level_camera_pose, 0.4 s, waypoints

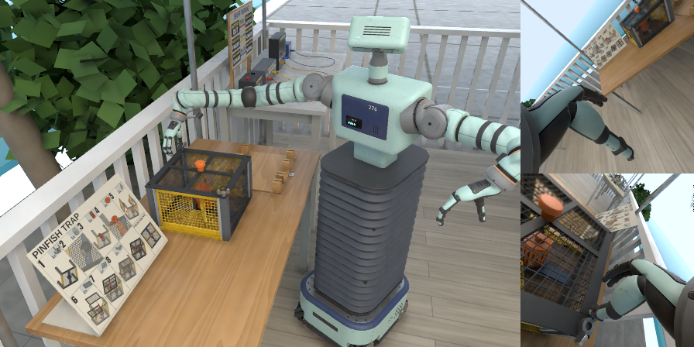R -349 771 1473, 1 100 0, -53 0 -85, 46, tips 13 9 104, 20 67 105, 5 68 105. L 464 611 796, 0 100 0, 100 0 1, 81, tips 13 10 103, 18 -89 104, 3 -90 105. Base. Camera 972, -1 52 86, 100 2 0
R413693618501600500447500415046t500500500i500500500m500500500 L616653449500600500600500501081t500500500i500500500m500500500 B500500500

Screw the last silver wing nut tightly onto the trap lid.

R410693624500600499450500414043t499503500i500501500
